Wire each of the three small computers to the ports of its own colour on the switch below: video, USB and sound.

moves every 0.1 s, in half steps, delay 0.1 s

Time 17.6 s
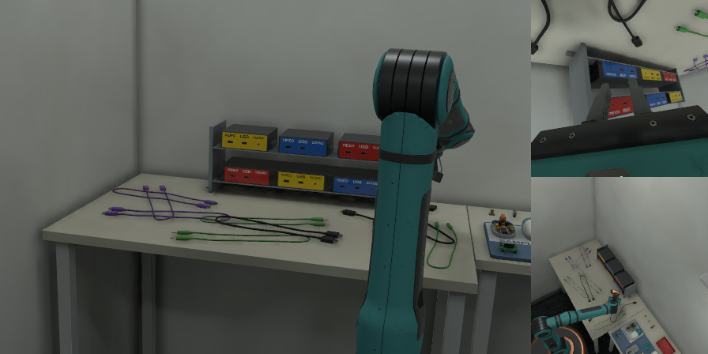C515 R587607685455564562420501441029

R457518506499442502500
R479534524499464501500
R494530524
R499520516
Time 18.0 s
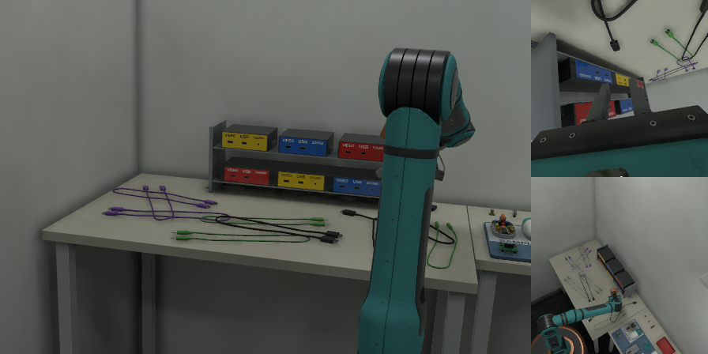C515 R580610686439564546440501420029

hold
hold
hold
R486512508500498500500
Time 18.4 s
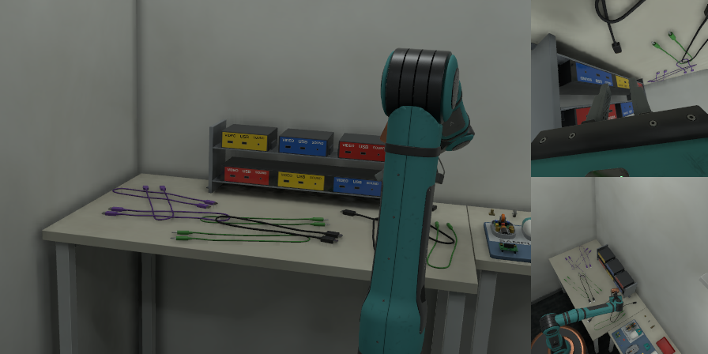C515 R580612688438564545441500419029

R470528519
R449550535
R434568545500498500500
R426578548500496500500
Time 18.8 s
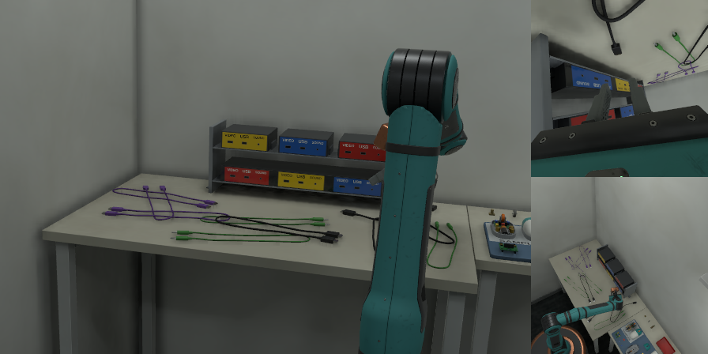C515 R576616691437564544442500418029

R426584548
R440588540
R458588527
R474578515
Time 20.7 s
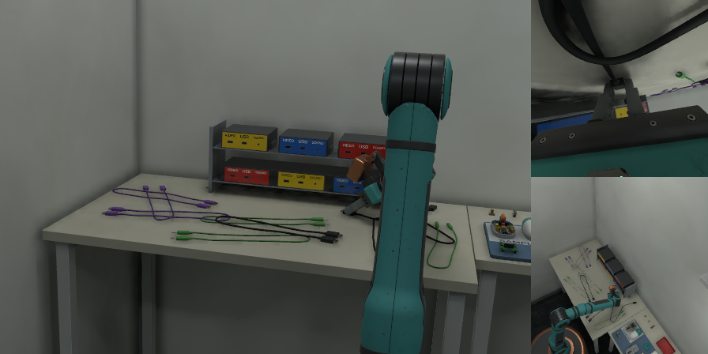C515 R562639700437564543444500417018

R496418501502544499500
R491420502502560499500
R489428499502570499500
R486442497501576499500
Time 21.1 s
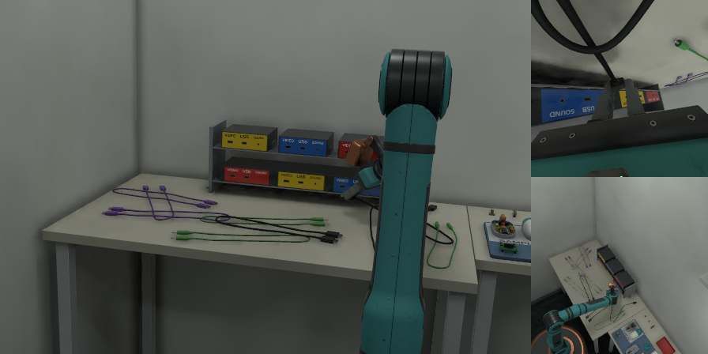C515 R561627701448565556427500432018

R484454494503576500500
R485464494503568499500
R485472494504556502500
R487478495502548501500
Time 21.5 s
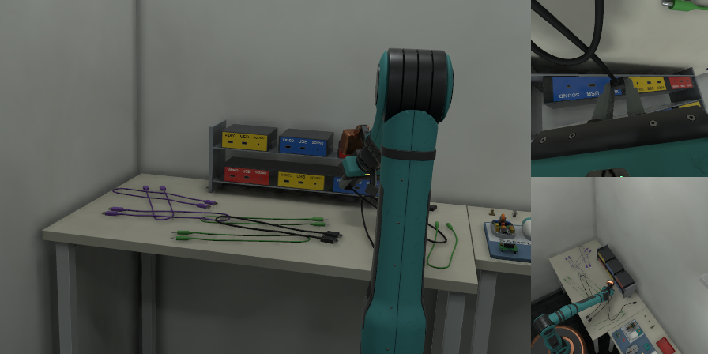C515 R559621700473565571406500465018

R487480494502542501500
R489480493502538501500
R491482494502534500500
R491484494502532500500
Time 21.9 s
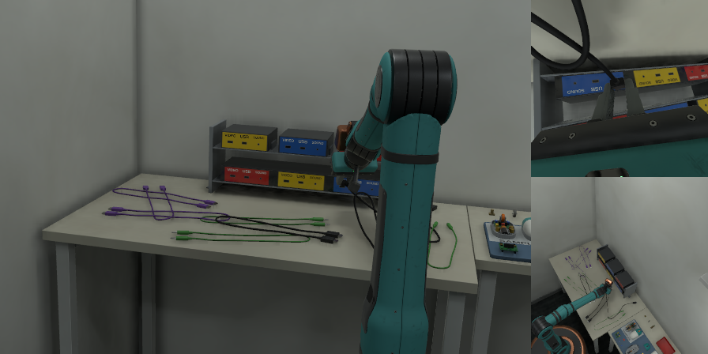C515 R557618699490564576401500487018

R491486495502532500500
R492486495502532500500
R494492502502534500500
R496498508502536500500
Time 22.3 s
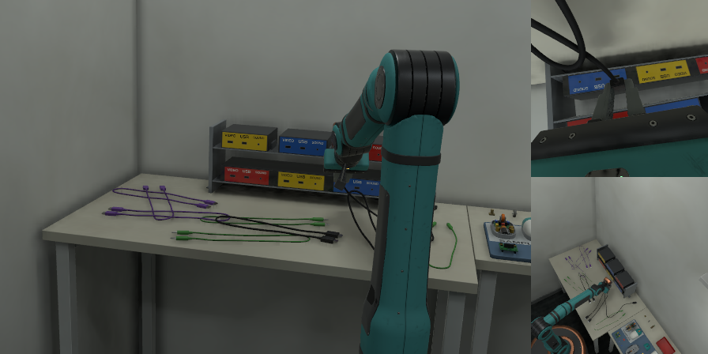C515 R556617699503564577400500503018

R497504514502538500500
R503520528502532500500
R509540545
R513552554502510500500
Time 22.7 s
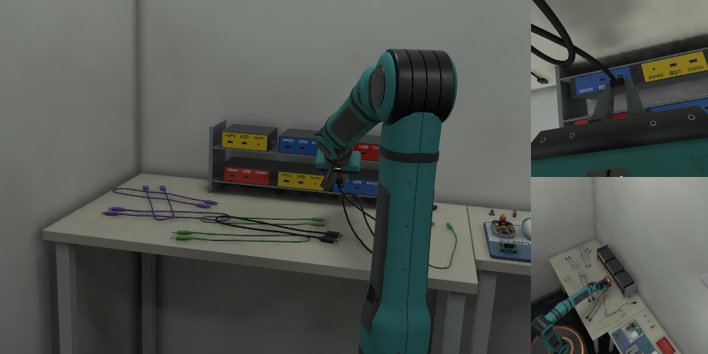C515 R556618702517564575402500522018

R512550551
R509534535
hold
hold
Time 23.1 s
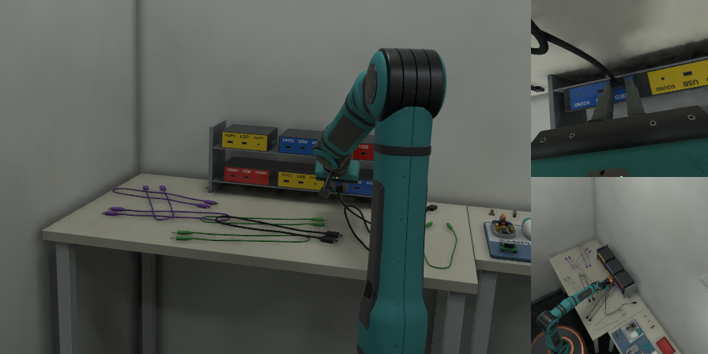C515 R557626709519563575403500524018

hold
R502498500
hold
hold
hold
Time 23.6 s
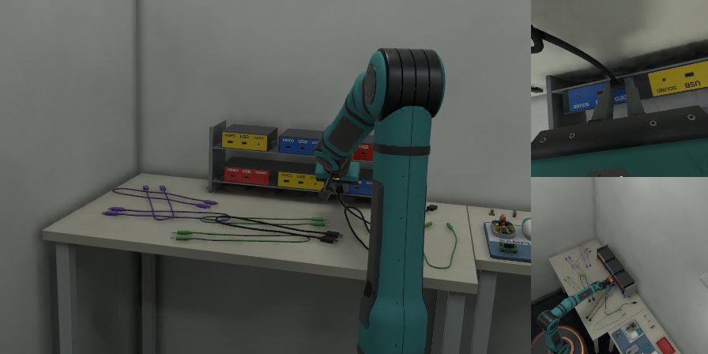C515 R557627710519563575403500524018

hold
R501496498
hold
hold
hold
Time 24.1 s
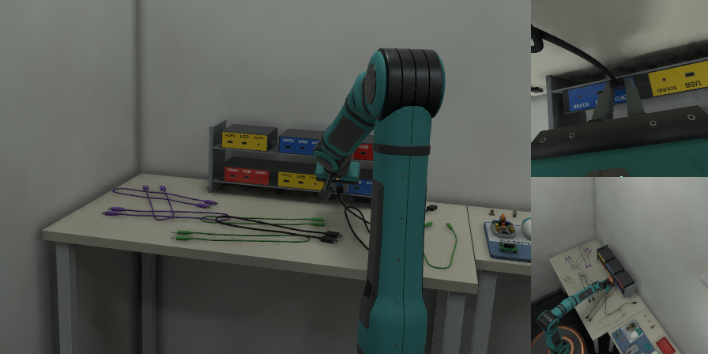C515 R557626710519563575403500524018

R503496503
R504496507
R505496511
R505496511
R505498511
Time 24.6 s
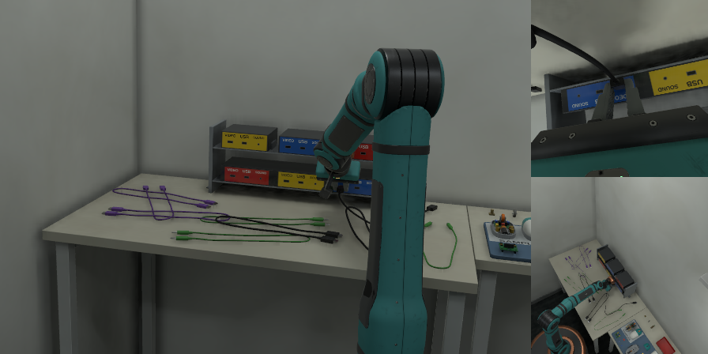C515 R558626711519563575403500524018

R503498514
R503498514
R504496516
R506496517
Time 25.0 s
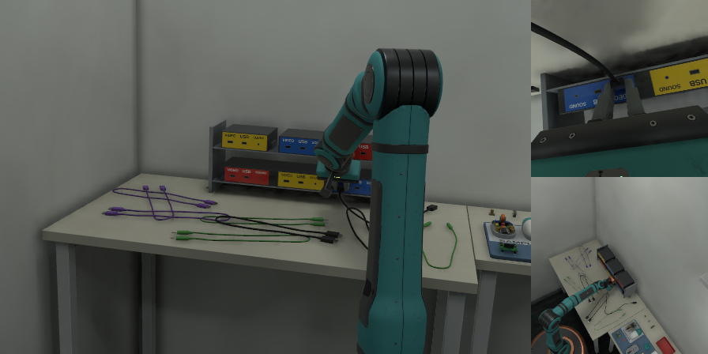C515 R558626713519563575403500524018

R507496521
R508496523
R506496525
hold
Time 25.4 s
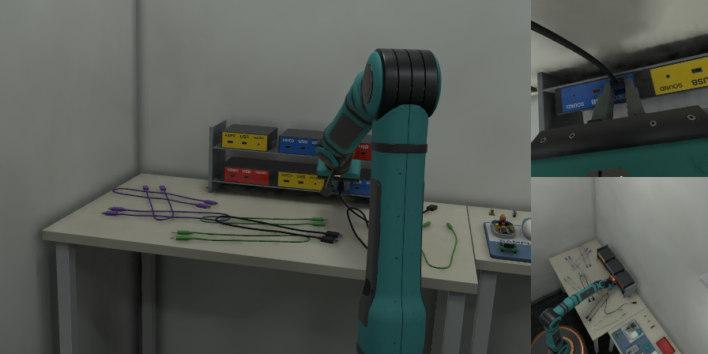C515 R559626715518564574403500524018

R504496517504502499500
R504496509
R503496503
R502496501
hold
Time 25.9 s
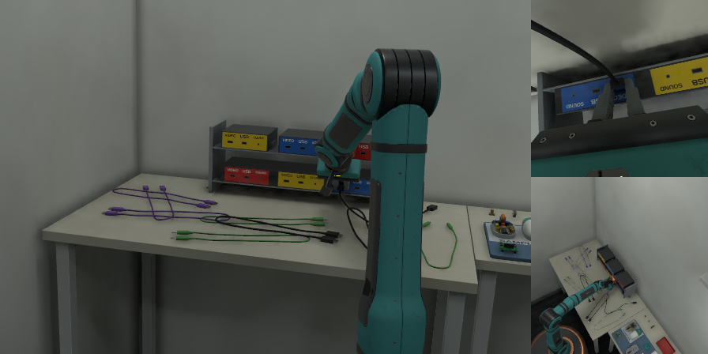C515 R559626715519564574403500524018

hold
hold
R501496498500500500500
hold
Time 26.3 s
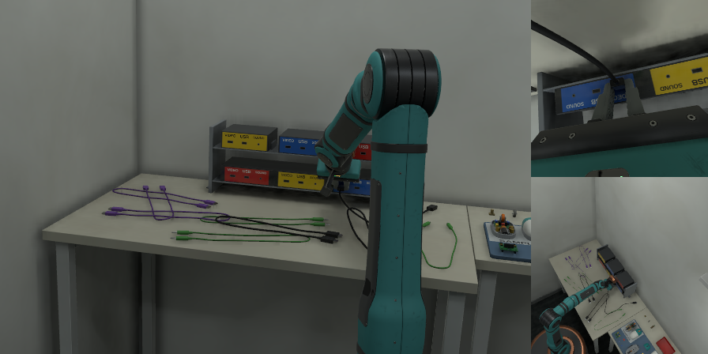C515 R559626715519564575403500524018

hold
hold
hold
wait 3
R501496498500500500510
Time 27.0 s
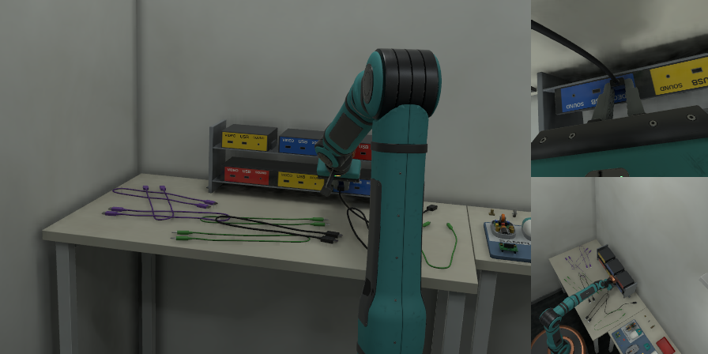C515 R559626715518564575403500524018

hold
hold
hold
R499494494
R496480483504502499500
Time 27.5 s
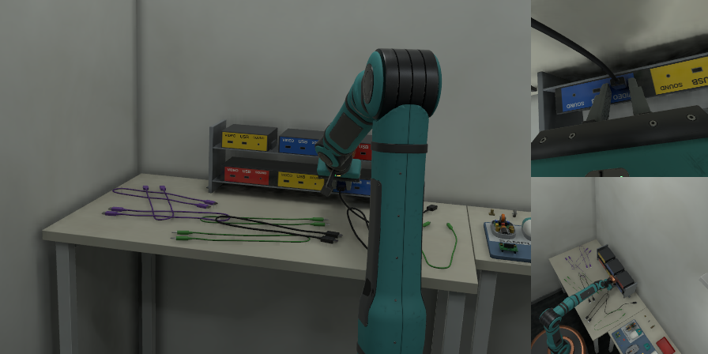C515 R559626715518564575403500524028

R491464463
R484448428
R476440397500506500500
R470446380500524500500
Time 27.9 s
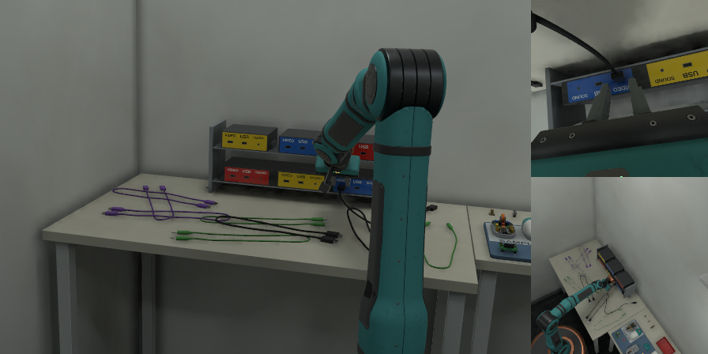C515 R557621708519563575403500525028

R465460381500544500500
R467476399500562500500
R471488419500574500500
R474494433500580500500
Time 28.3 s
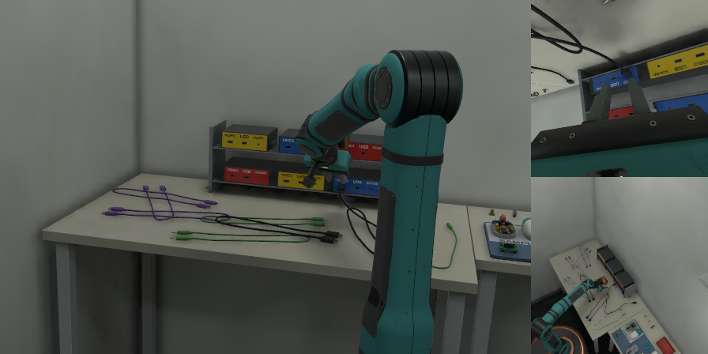C515 R552615691535563569411500545028

R474496439500582500500
R472498438500584500500
R470498438500584500500
R468500437498584499500
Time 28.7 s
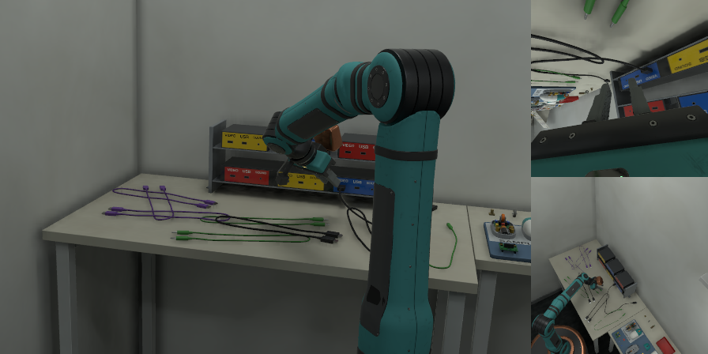C515 R548615681560563548438499579028

R467500435497584500500
R465500435497584501500
R464500435497584501500
R463502435498584499500
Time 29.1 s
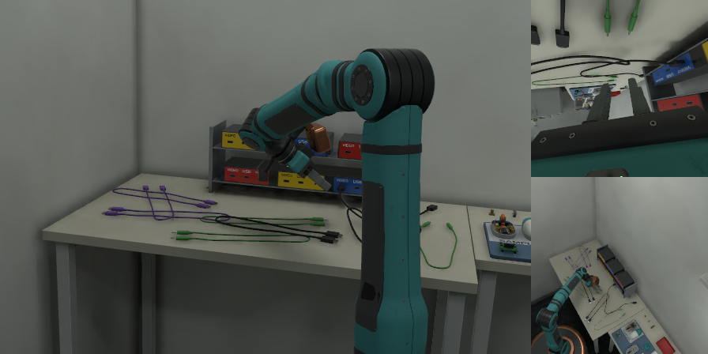C515 R543615672575564518478499597028

R463506435498582500500
R470518436500578500500
R477534441498570500500
R493544455498552500500
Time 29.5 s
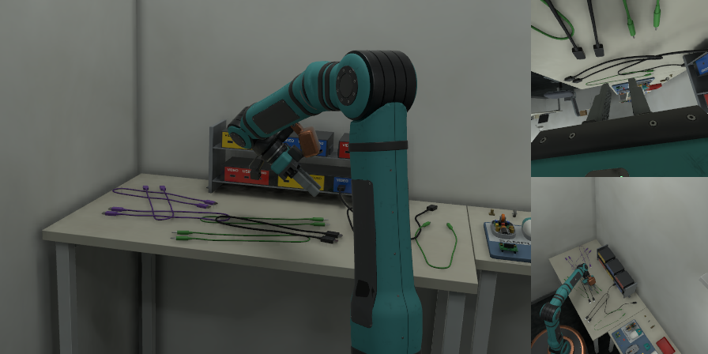C515 R537617662575564485520499598028

R502548468498532500500
R508534480
hold
R505506496
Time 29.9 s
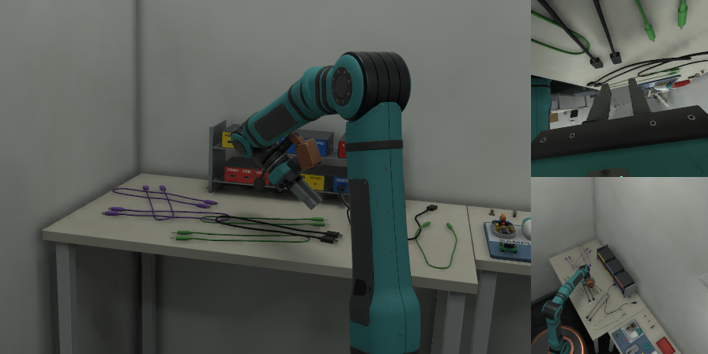C515 R537624657571564472537500593028

hold
hold
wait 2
R501502497
R507518495
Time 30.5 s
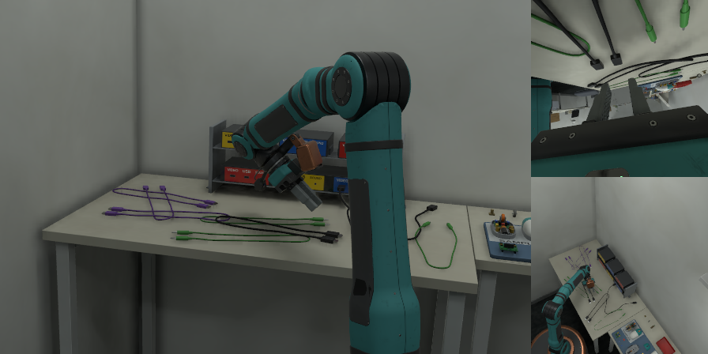C515 R537624657571564471537500593028

R516538491
R527554487500502500500
R537560485
R540554482
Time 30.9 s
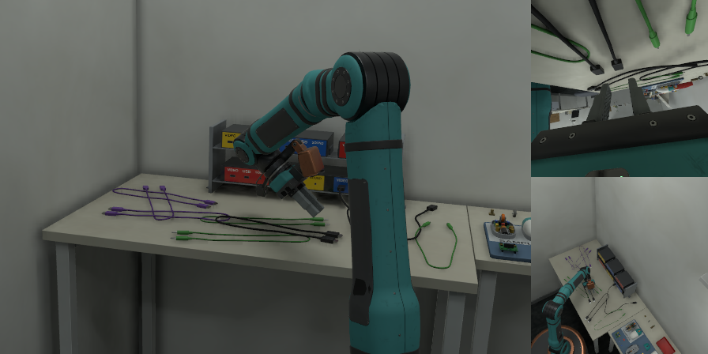C515 R539629656571564471538500593028

R542544481
R540536481
R537528485
R526520489
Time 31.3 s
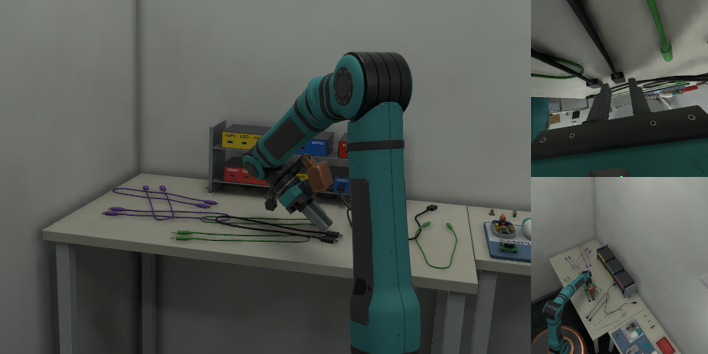C515 R545637654571564471538500592028

hold
R505502496
hold
R501498497500500500471
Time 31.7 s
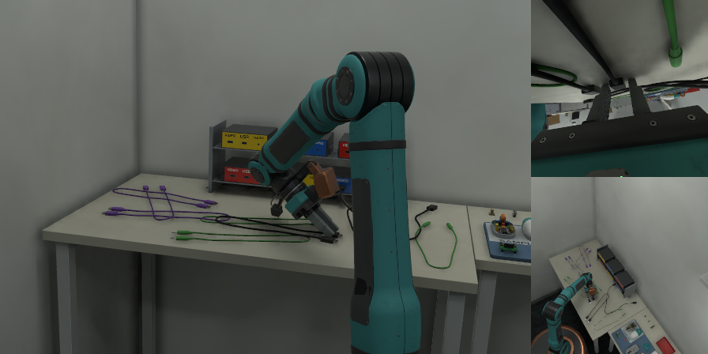C515 R548640653571564471538500592028

hold
hold
hold
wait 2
R502474499500498500500
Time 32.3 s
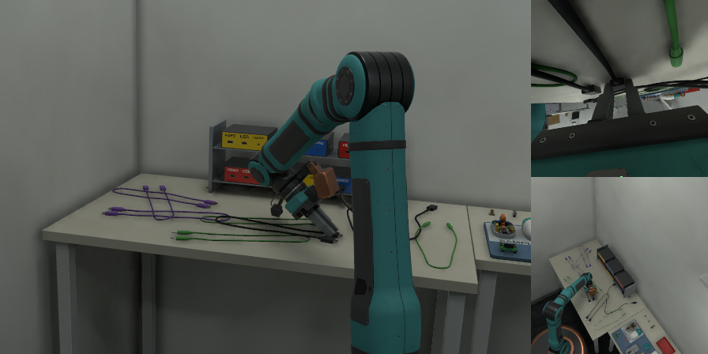C515 R548640653571564471538500592018

R499452503500492500500
R495434515500472500500
R490428528500452500500
R482432545500434500500
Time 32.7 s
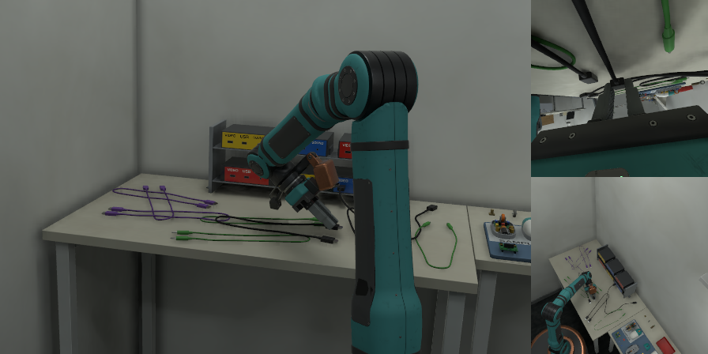C515 R548633654573564476531500595018

R475438557502426499500
R467448570502420500500
R459456580502418500500
R451464589502418500500
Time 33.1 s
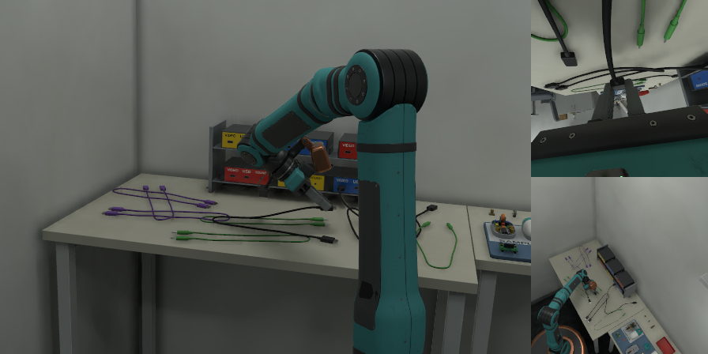C515 R544625663577564505493500600018

R446470596502418500500
R441474601502418500500
R439476601502416501500
R436476600502416501500
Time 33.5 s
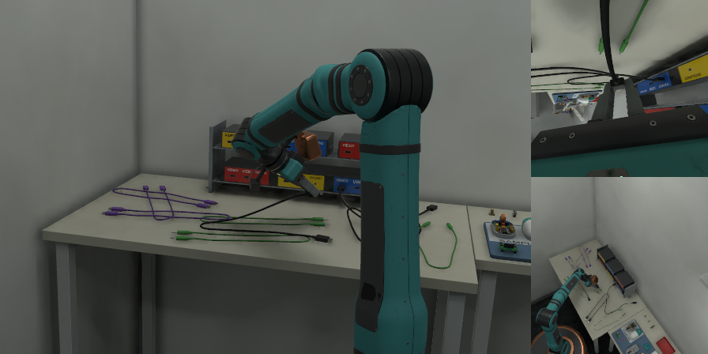C515 R536620678567564537452501588018

R434476598502416501500
R433474598503418500500
R433476597503418500500
R437486600503422500500
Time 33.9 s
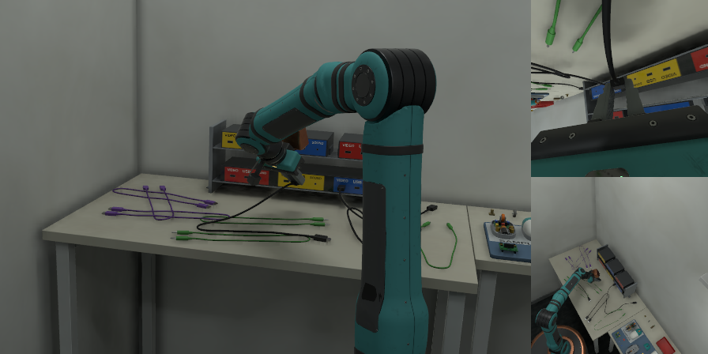C515 R525617693546564562419501559018

R446502604501428502500
R466528600501446502500
R489550592
R505556576
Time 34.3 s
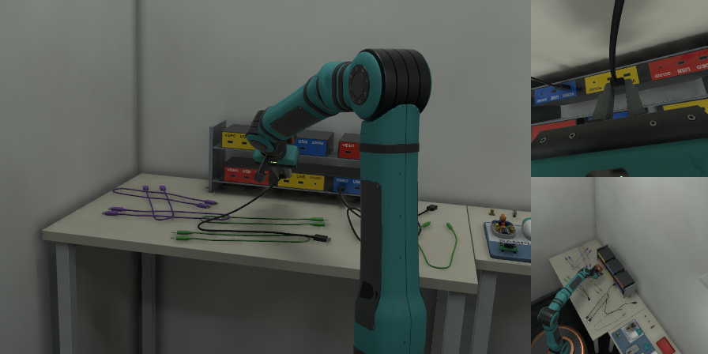C515 R517618709521564574404501527018

R511550557502494501500
R511532534
hold
hold
